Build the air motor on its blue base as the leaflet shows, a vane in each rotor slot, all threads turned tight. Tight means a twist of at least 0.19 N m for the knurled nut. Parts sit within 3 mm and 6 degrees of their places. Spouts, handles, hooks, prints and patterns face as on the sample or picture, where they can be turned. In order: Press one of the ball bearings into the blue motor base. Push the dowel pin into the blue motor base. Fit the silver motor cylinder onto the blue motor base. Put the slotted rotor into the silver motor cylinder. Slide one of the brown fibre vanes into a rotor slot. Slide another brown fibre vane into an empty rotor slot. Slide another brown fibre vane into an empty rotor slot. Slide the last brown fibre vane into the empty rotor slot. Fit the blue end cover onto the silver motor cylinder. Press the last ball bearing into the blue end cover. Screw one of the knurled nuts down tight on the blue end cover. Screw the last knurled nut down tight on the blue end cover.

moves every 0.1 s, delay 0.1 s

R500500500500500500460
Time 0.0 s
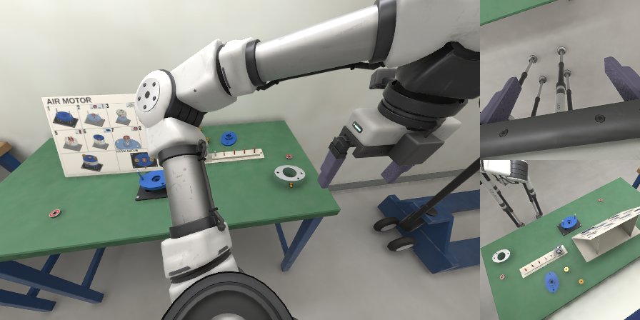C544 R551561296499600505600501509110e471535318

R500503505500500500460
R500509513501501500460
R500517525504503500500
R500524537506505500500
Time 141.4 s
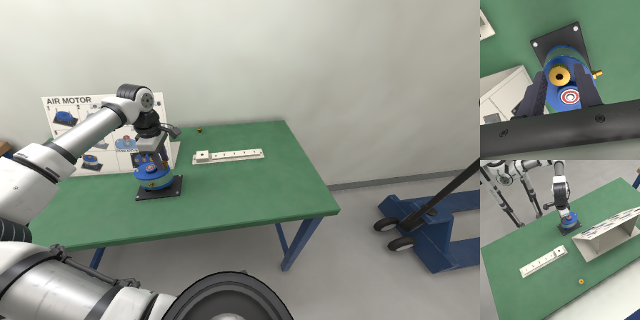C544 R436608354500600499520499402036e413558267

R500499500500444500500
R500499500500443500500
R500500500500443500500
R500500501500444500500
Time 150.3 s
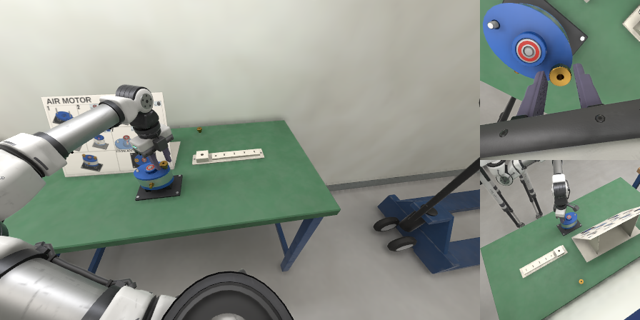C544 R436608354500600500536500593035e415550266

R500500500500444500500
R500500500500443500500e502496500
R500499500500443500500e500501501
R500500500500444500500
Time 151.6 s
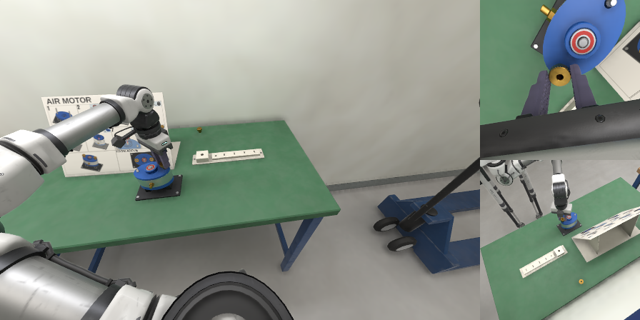C544 R436608354500600499418500557026e416548266

hold
R500500500500504500500
R500500500500523500500
R500500500500544500500
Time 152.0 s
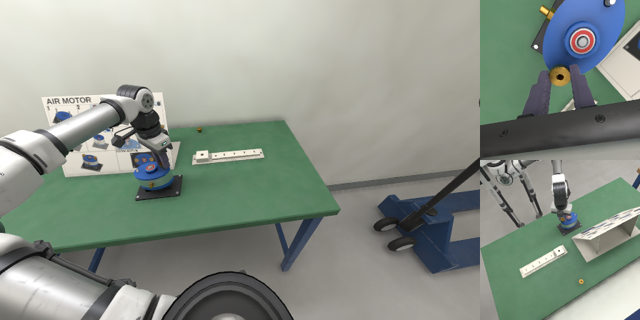C544 R436608354500600499426500568026e415549266

R500500500500554500500
R500500500500556500500
R500500500500556500500
R500500500500556500500
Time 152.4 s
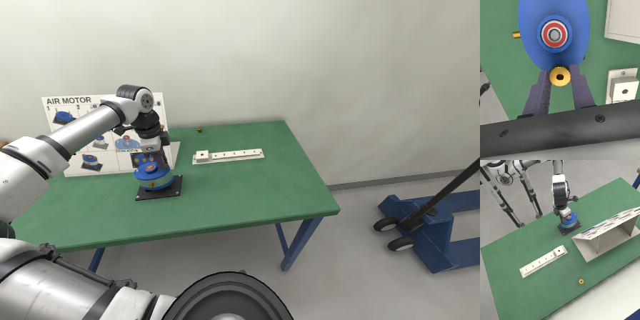C544 R436608354500600500498500600026e414554266

R500500500500556500500
R500500500500557500500
R500500499500557500500
R500500499500556500500e497514502
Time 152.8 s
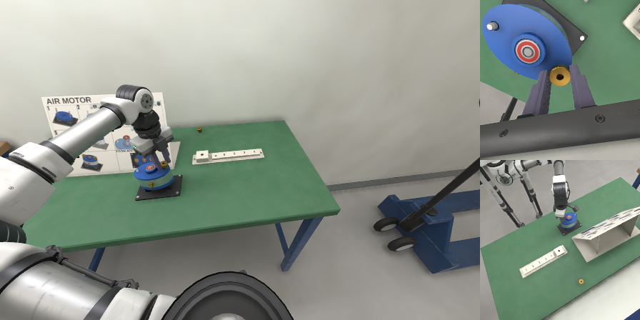C544 R436608354500600500572500570026e413559267

R500501499500556500500
R500501499500556500500
R500501499499556500500
R500501499499557500500
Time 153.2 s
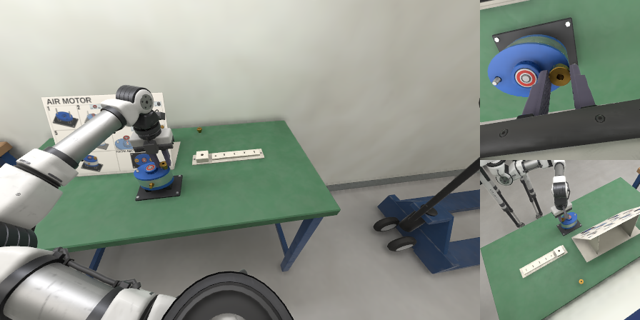C544 R436608354500600500600500495026e412564268

R500500499499557500500e501495500
R500501499500556500500
R500501499500556500500
R500501499499556500500
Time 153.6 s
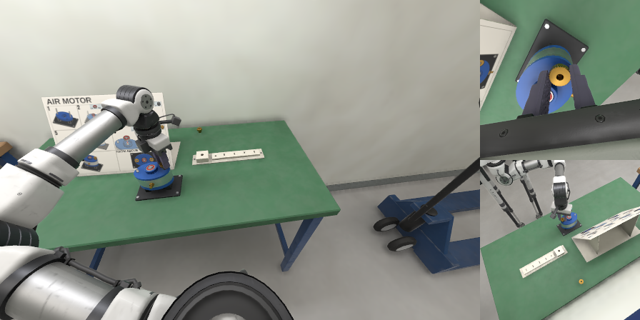C544 R436608354500600499564499423026e412564268

R500501499499557500500e501494499
R500501499499557500500
R499501499499556500500
R499501499499556500500
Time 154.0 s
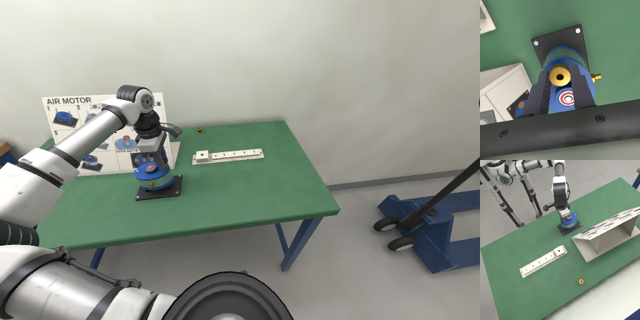C544 R436608354500600499488499401026e412564269

R500501499500556500500e500501500
R500500499500556500500e501491497
R500501499499557500500
R499501499499557500500
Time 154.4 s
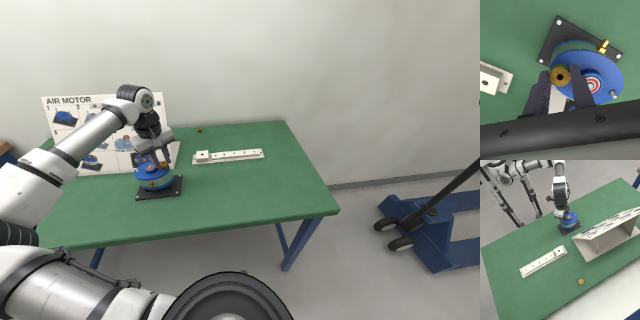C544 R436608354500600499419499442026e412563268

R499501499500556500500
R500501499500552500500
R500501499500534500500
hold
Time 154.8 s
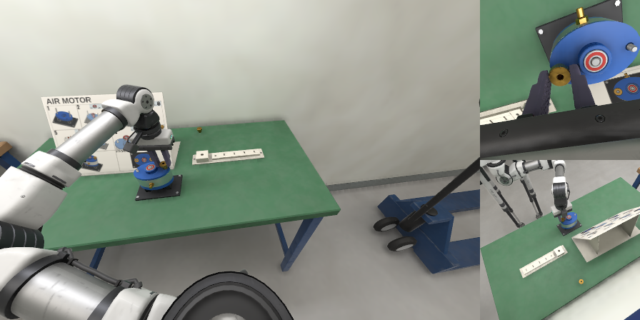C544 R436608354500600500400500507026e412566269

hold
hold
R500500500500500500500
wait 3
R500500500500500500510
hold
hold
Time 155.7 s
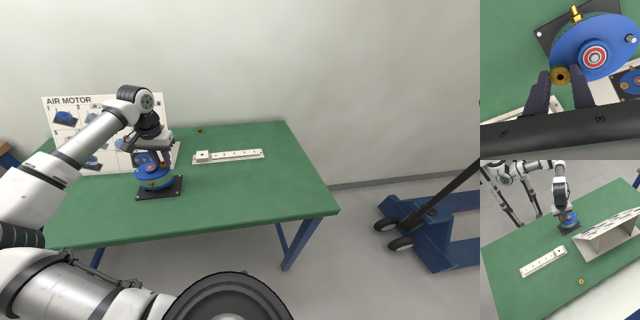C544 R436608354500600500400500510026e412567269

hold
R500500500500491500500
R500500499499470500500
R500500499499452500500
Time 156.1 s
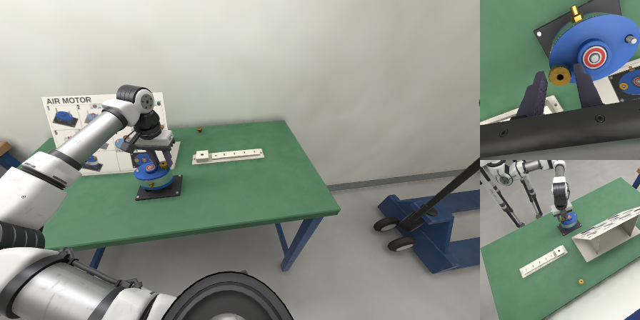C544 R436608354500600500400500499036e412566269

R500500500500445500500
R500500500500444500500
R500500500500443500500
R500500500500443500500
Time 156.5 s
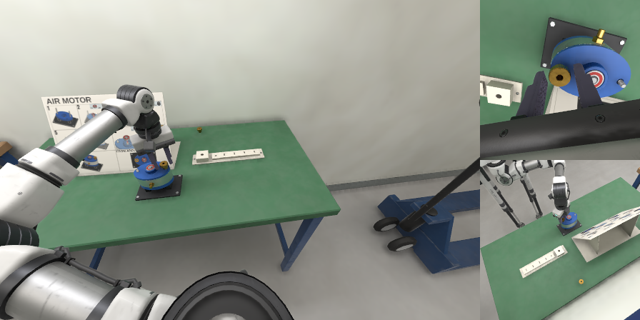C544 R436608354500600499430499428036e412562268

R500500500500444500500
R500500500500444500500
R500500501500444500500
R500500500500444500500
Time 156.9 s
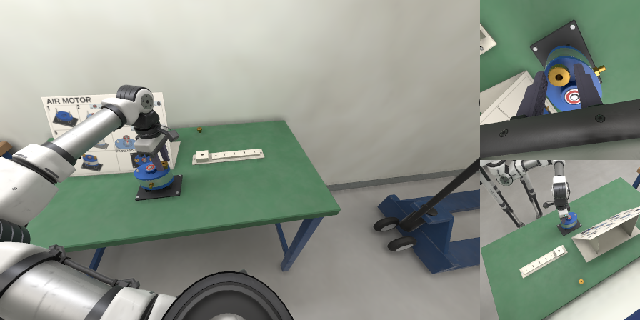C544 R436608354500600499506499400036e413558267

R500500500500443500500
R500499500500443500500
R499499500500444500500
R500500500500444500500
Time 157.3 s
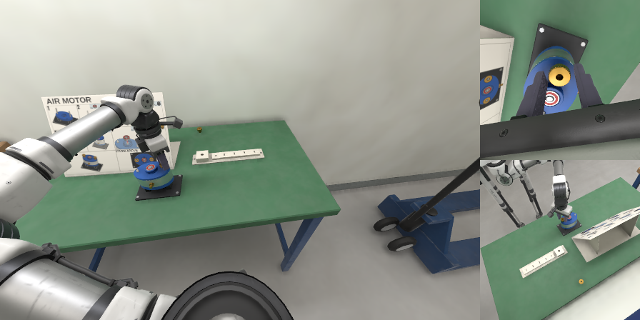C544 R436608354501600499577499436036e414552266

R500500500500444501500e503490498
R500500500500444500500e500500500
R500500501500444500500
R500500500500443500500e499502499
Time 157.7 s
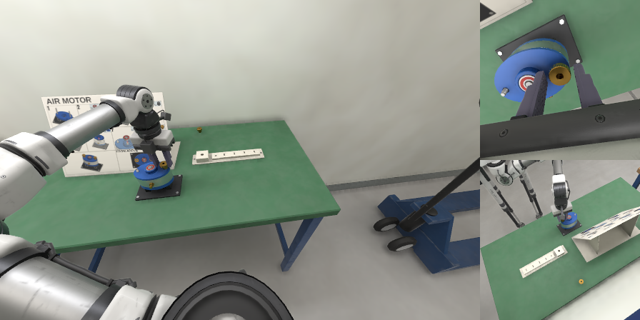C544 R436608354501600499599499513036e415550266

R500499500500443501500e499503499
R500500500500444500500
R500500500500444500500e500499499
R500500500500444500500e499502500
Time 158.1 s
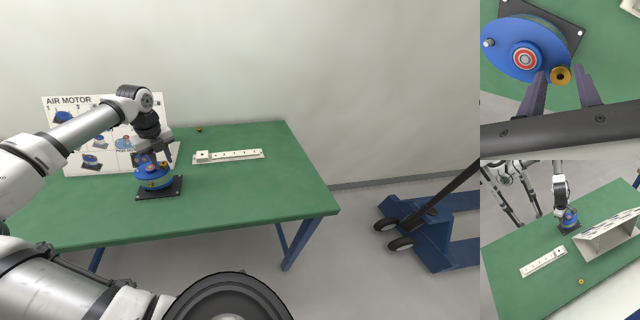C544 R436608354500600499558500582036e415550266

R500501500500444500500
R500500500500443500500e500500500
R500499500500443501500e499503500
R500500500500444500500
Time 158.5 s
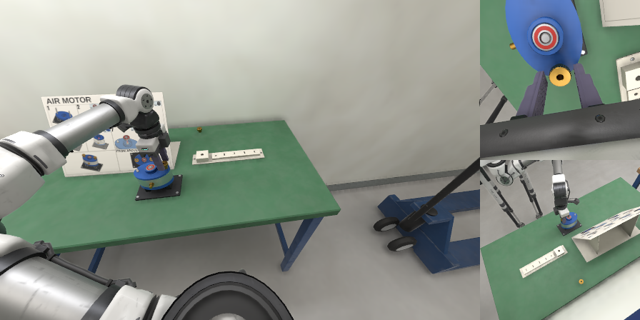C544 R436608354500600500479500598036e415550266

R500500501500444500500
R500500500500452500500
R500500500500473500500
hold
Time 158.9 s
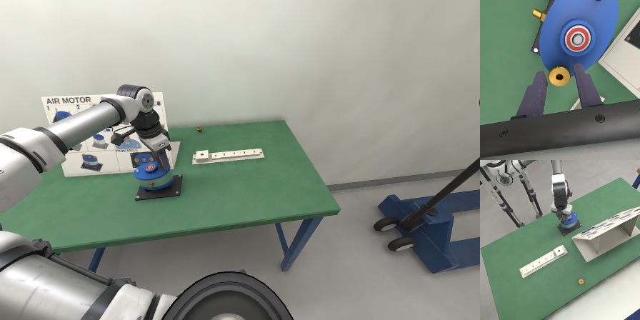C544 R436608354500600499420500559036e417546266

hold
R500500500500500500464
hold
hold
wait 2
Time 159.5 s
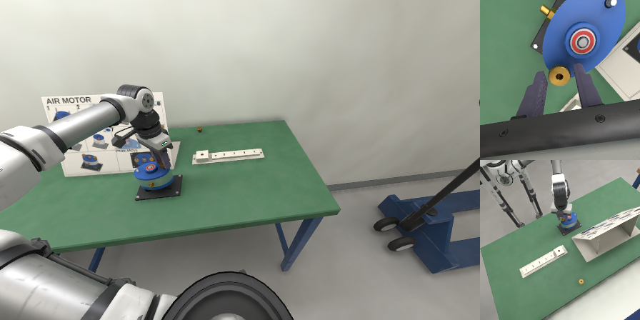C544 R436608354500600499418500557028e417546266

hold
R499500500500509500500
R499500500500530500500
R499500500500548500500
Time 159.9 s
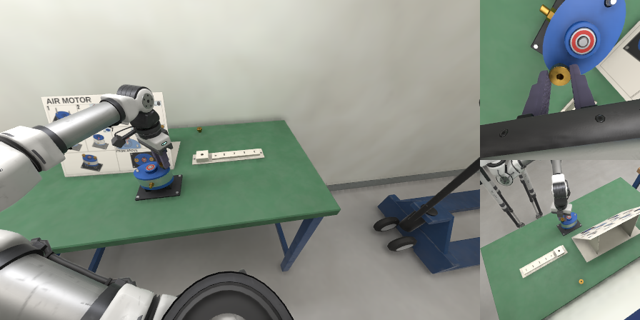C544 R436608354500600499424500565026e416547266

R500500500500555500500
R500500500500556500500
R500500500500556500500
R500500500500556500500e495516501
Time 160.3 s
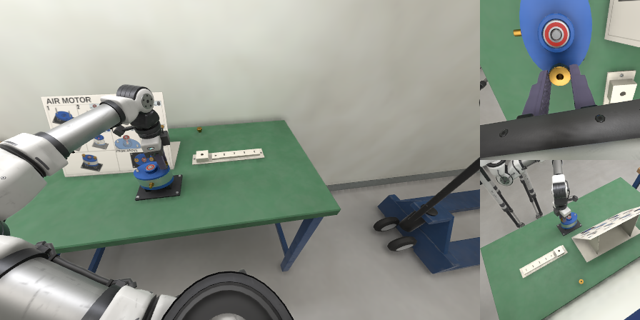C544 R436608354500600499493501600026e414553266

R500500500500556500500
R500501500500557500500
R500501500500557500500
R500501500500556500500
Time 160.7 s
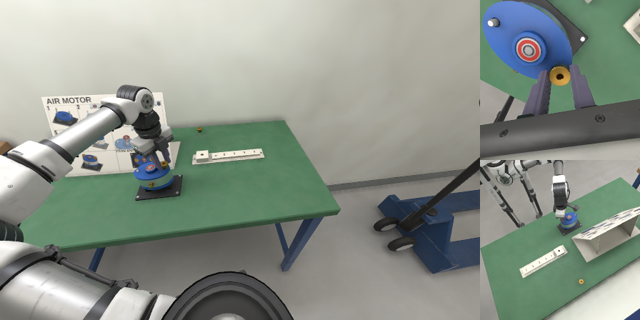C544 R436608354500600500569500572026e413559267

R500501500500556500500
R500501499500556500500
R500501499500557500500
R500501499499557500500
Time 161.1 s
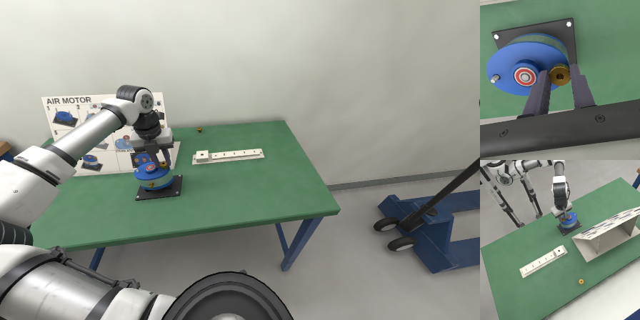C544 R436608354500600500600500510026e412562268

R500501499499556500500
R500501500499556500500e501496501
R500501499499556500500
R500501499500556499500
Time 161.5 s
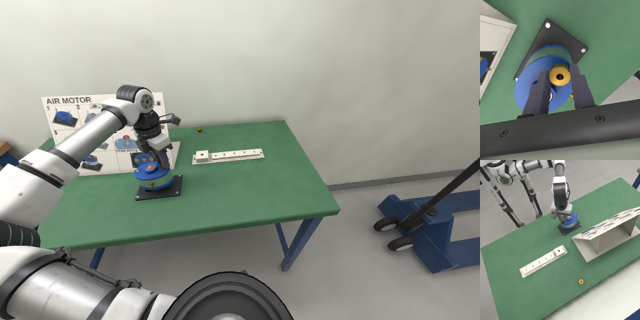C544 R436608354500600499567499426026e412563268

R500501499500557499500
R500501499499557500500e501495500
R500501499499556500500
R500501499499556500500e500499499
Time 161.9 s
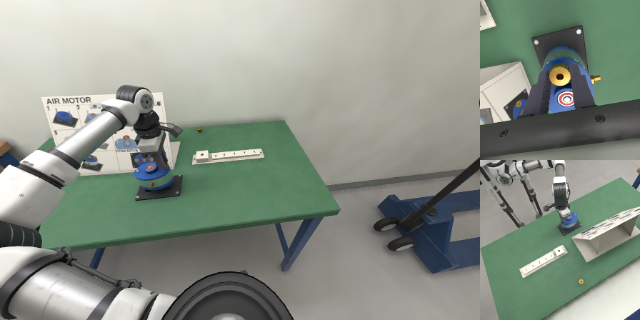C544 R436608354500600499492499400026e412563268

R500501499499557500500
R500501499500557500500
R500501499500556500500e501494499
R500501499500556500500
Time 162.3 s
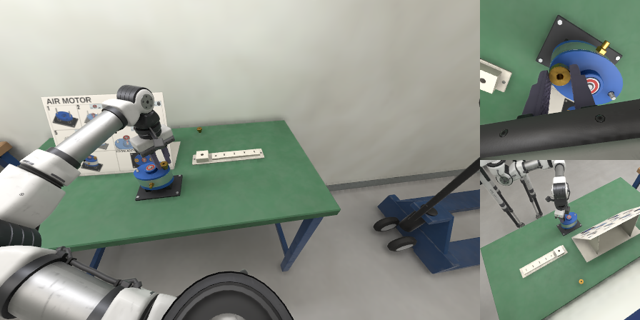C544 R436608354500600499421499439026e412564268

R500501499499556500500
R500501499499548500500
R500501499500527500500
R500501499500509500500
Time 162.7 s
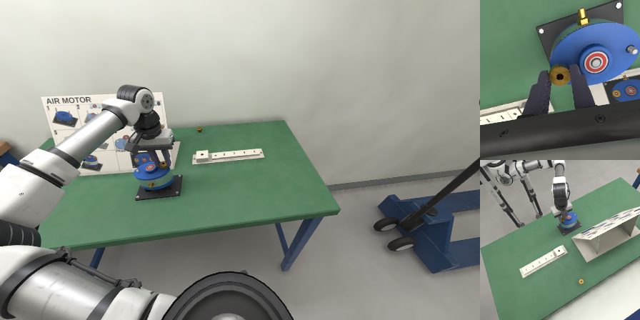C544 R436608354500600499400500506026e412565268

hold
hold
R500500500500500500500
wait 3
R500500500500500500510
hold
hold
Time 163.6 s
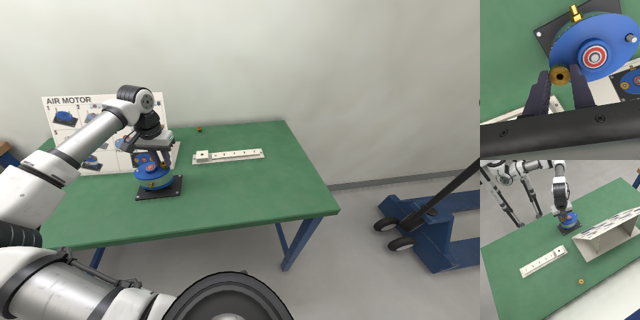C544 R436608354500600500400500510026e412565269

hold
hold
hold
R500500500500494500500
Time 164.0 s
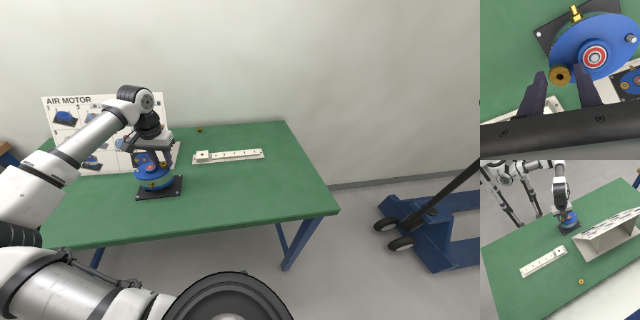C544 R436608354500600500400500510036e412565268

R500500499499474500500
R500501499499454500500
R500501500500445500500
R499500500500444501500
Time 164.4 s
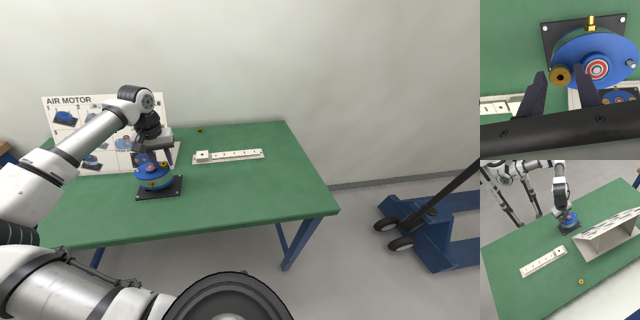C544 R436609354500600499410499456036e412563268

R500499500500444500500
R500500500500444500500
R499500500500444500500
R500500500500444500500
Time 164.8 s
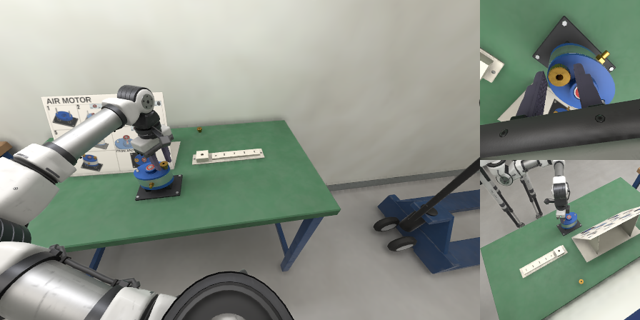C544 R436608354500600498471498404036e413558268

R500500500500443500500
R500500500500443500500
R500499500500444500500
R500499500500444500500
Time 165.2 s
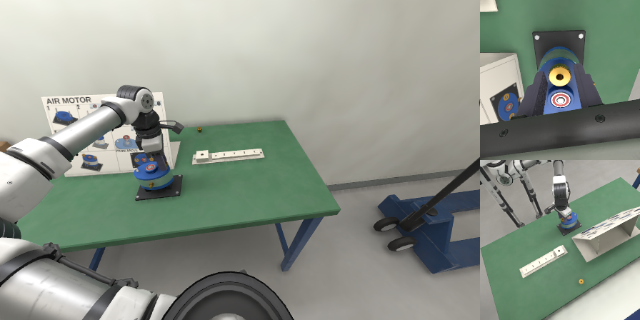C544 R436608354501600498551498414036e414553267

R500500500501444501500
R500500500500444501500e501495498
R500500500500444500500e500500499
R500500501500443500500
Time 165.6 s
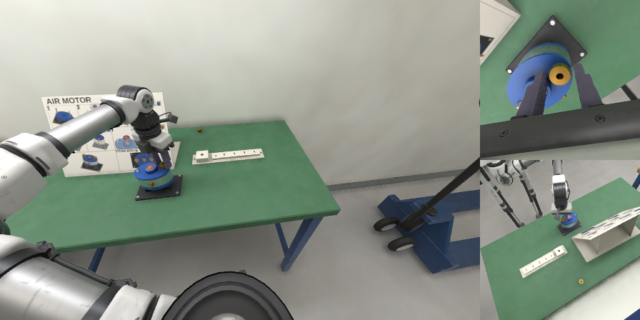C544 R436608354500600499598499478036e415551266

R500500500500443500500e499502499
R500499500501444500500
R499501500501444500500e500498498
R500500500500444500500e499503500
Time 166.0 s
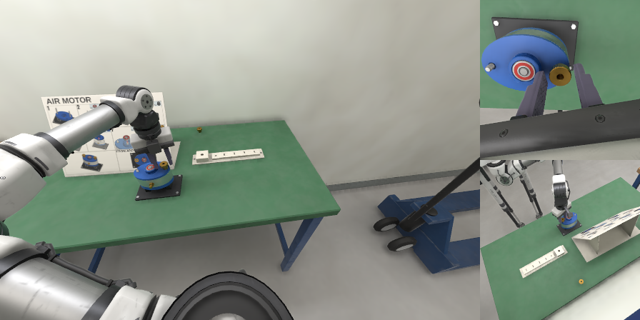C544 R436608354500600500582500557036e415550266

R501500500500444500500
R500500500500443500500e501498501
R500499500500443500500e499503500
R500500500500444500500
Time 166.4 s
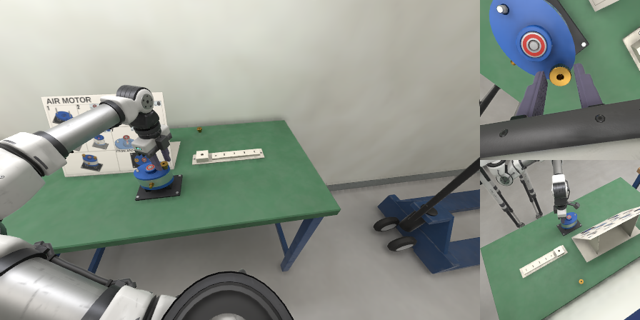C544 R436608354500600500514500599036e415550266

R500501500500444500500e500501501
R500500500500444500500e499503501
R500500500500444500500
R500500500500449500500
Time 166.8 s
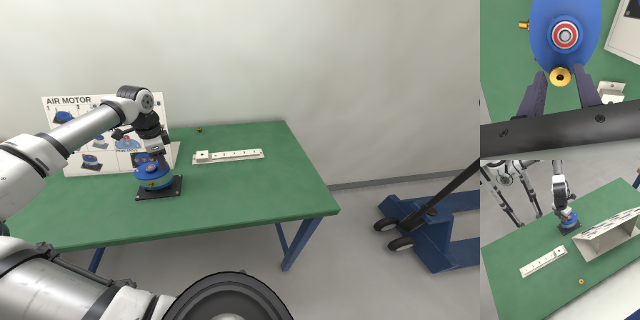C544 R436609354500600499437500578036e415550266

R500500500500468500500
hold
hold
R500500500500500500464
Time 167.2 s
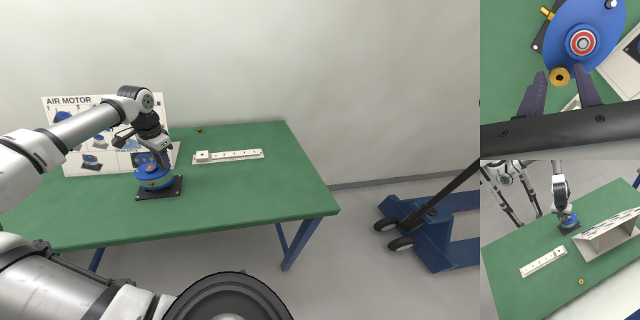C544 R436609354499600499418500557036e416547266

hold
hold
hold
hold
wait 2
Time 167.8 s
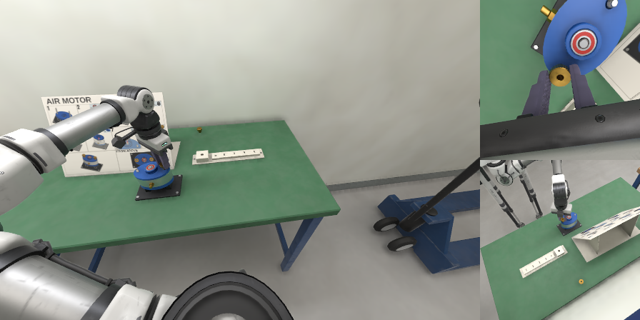C544 R436609354500600499418500557026e416547266

hold
R500500501500523500500
R500500501500546500500
R500500500500556500500e494518501
R500500500500557500500
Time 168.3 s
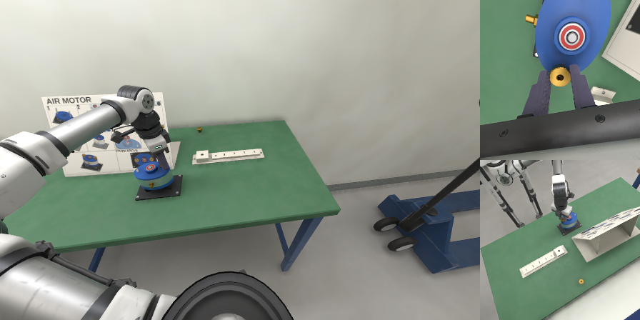C544 R436608354499600499458500591026e415551266

R500500500500557500500
R500500500500556499500
R500500500500556499500
R500500499500556500500
